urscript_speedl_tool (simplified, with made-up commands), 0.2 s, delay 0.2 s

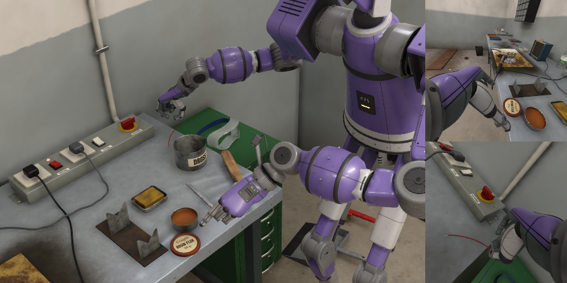R -204 987 1579, 0 100 0, -93 0 36, 6, tips 18 31 107, 18 62 108, 6 43 74, -10 40 66. L -45 884 988, -49 79 37, 62 1 78, 66, tips 15 9 124, 15 -101 125, 6 -44 74, -10 -40 66. Camera 1031, -4 57 82, 100 7 0

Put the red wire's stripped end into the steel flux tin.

right: speedl(in_tool([0.022, -0.017, 0.081, 0.05, 0.00, -0.02]), a=5)
right: rq_move(237)
right: set_thumb([0.000, 0.000, 0.000])
right: set_index([0.000, 0.000, 0.000])
right: set_middle([0.000, 0.000, 0.000])
right: set_ring([0.000, 0.000, 0.000])
left: speedl(in_tool([0.000, 0.000, 0.000, 0.00, 0.00, 0.00]), a=5)
left: rq_move(79)
left: set_thumb([0.000, 0.000, 0.000])
left: set_index([0.000, 0.000, 0.000])
left: set_middle([0.000, 0.000, 0.000])
left: set_ring([0.000, 0.000, 0.000])
